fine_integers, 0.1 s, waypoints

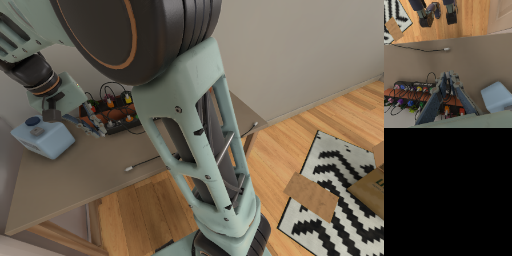R 453 205 964, 11 -21 -97, -20 95 -23, 11. Base. Camera -7 100 1348, 63 -30 -71, -43 -90 0
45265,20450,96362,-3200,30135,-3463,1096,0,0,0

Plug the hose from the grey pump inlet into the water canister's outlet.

47131,30352,96459,-814,28414,-2147,0,-25,20,0
